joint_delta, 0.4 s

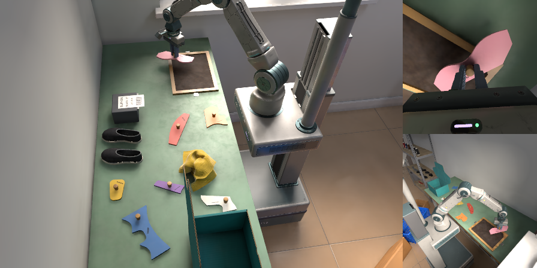R joints 49 39 0 93 0 49 -84, 419 -419 871, -1 1 -100, 57 -82 -1, 17. Torso joints 474. Base. Camera 535 1014 1936, -12 -63 -77, -99 16 1

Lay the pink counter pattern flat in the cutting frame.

R621498560545444462204483 B500500500
